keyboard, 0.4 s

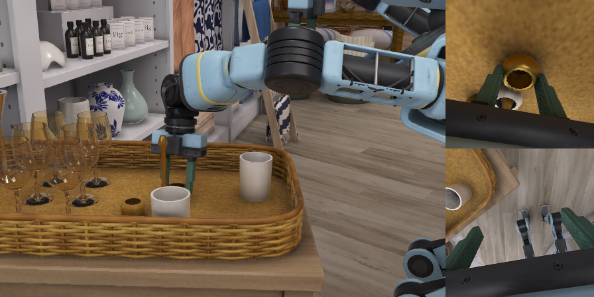R 191 173 1270, 0 100 0, 43 0 90, 110. L -94 448 1059, -5 98 -20, 96 0 -28, 44. Camera 483, 0 32 95, 100 -1 0

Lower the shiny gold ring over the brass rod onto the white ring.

L> r1 x8
